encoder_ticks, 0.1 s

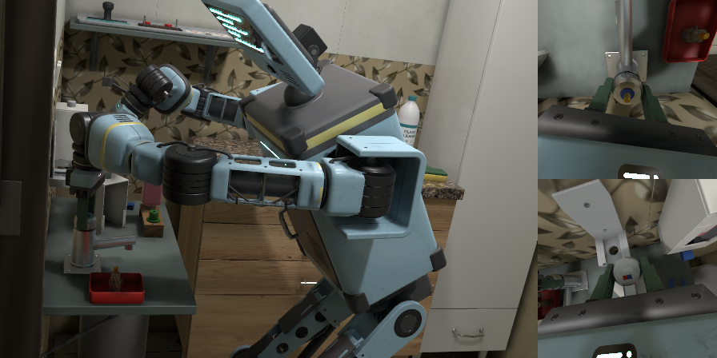R joints 100 69 -54 129 -118 87 57, 517 -330 984, 61 -4 -79, -6 -100 0, 41. L joints 118 -8 -87 57 -94 92 -134, 553 -90 876, 0 1 -100, 33 94 0, 46. Torso joints 357. Base. Camera 672 1279 1441, -35 -89 -30, -94 32 14
3182,2838,1433,3517,704,3043,2701,41,3393,1955,1060,2699,981,3095,521,46,357,0,0,2048

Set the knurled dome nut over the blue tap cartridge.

3182,2838,1433,3517,704,3042,2700,31,3394,1955,1057,2694,986,3090,283,56,357,0,0,2048
